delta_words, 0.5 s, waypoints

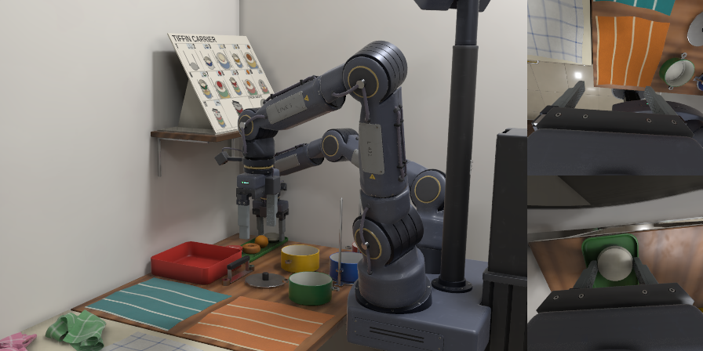R 29 601 2140, 4 100 8, 87 0 -48, 66. L -9 378 1418, 0 100 0, 47 0 88, 110. Base. Camera 625, 0 18 98, 100 -1 0

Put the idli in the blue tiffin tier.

R up 22 near 5 tipaway 0 close 2 L right 0 tipaway 0 B500500500
